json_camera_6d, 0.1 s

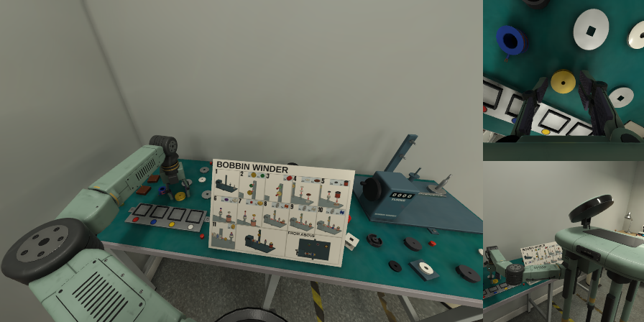R -274 144 712, 0 81 59, 92 -22 31, 56. Base. Camera 557, 0 -81 -58
{"arm": {"position": [-0.274, 0.144, 0.712], "rotation": [-0.384, -0.543, 0.747, 0.923, -0.224, 0.312], "gripper": 0.056}, "base": [0.000, 0.000, 0.000]}

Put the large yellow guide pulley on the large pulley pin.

{"arm": {"position": [-0.274, 0.147, 0.714], "rotation": [-0.384, -0.543, 0.747, 0.923, -0.224, 0.311], "gripper": 0.056}, "base": [0.000, 0.000, 0.000]}
